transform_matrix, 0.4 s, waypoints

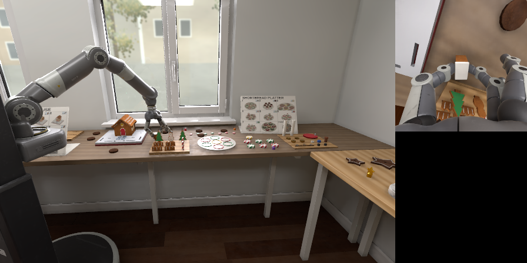R 676 -249 46, 4 -4 -100, 73 -68 6, 22, tips 0 -24 175, 30 94 176, 0 22 178, -30 105 172. Base. Camera -480 -961 505, 90 31 -32, 32 -95 -1
matrix: 0.684 0.728 0.043 0.676 0.730 -0.683 -0.037 -0.249 0.003 0.057 -0.998 0.046; gripper: 0.022; thumb: 0.000 -0.024 0.175; index: 0.030 0.094 0.176; middle: 0.000 0.022 0.178; ring: -0.030 0.105 0.172
base: 0.000 0.000 0.000

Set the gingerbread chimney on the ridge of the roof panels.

matrix: 0.633 0.773 0.046 0.676 0.774 -0.632 -0.034 -0.237 0.003 0.057 -0.998 0.090; gripper: 0.008; thumb: 0.000 -0.016 0.173; middle: 0.000 0.011 0.174
